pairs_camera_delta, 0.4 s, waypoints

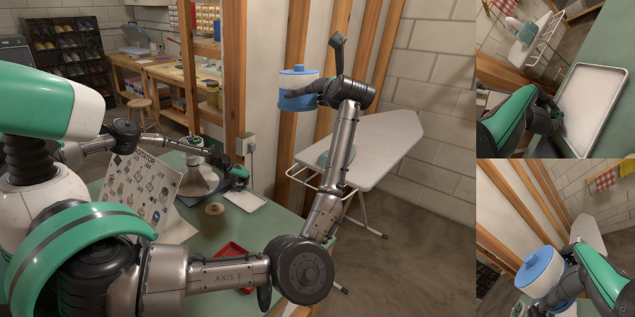R 172 -177 736, -60 -4 80, 76 -31 56, 91, tips 15 -11 123, 20 96 126, 3 95 126, -13 93 122, -28 94 107. L 6 129 1211, -6 77 64, -94 16 -28, 2, tips 15 -35 124, 16 -60 126, 6 -44 67, -10 -40 60, -21 -40 54. Base. Camera 738, 0 -87 -50

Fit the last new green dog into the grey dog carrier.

R: position x=+0 y=+0 z=+0 grip=-15 thumb thumb_x=+1 thumb_y=+35 thumb_z=+4 index index_x=+0 index_y=-20 index_z=+1 middle middle_x=+1 middle_y=-12 middle_z=-1 ring ring_x=+0 ring_y=-4 ring_z=+0 little little_x=+0 little_y=+1 little_z=+0 | L: position x=+1 y=+6 z=-15 rotation rx=+0.0 ry=-11.8 rz=-6.9 grip=-2 thumb thumb_x=+0 thumb_y=-5 thumb_z=-2 index index_x=+1 index_y=+5 index_z=-2 ring ring_x=+0 ring_y=-2 ring_z=+0 little little_x=+0 little_y=-1 little_z=+0 | base forward=+0 left=+0 turn_left=+0.0
